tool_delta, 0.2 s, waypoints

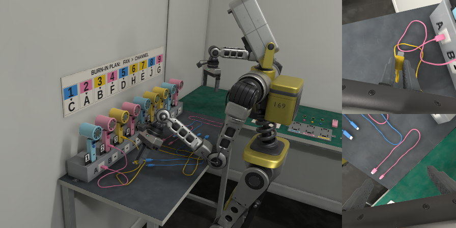R 267 582 1835, 0 100 0, -46 0 89, 110. L -92 705 1175, -43 85 -29, -56 0 83, 16. Base. Camera 808, 2 39 92, 100 -6 0

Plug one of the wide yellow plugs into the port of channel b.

R500500501 L488555512467501553492 B500500500
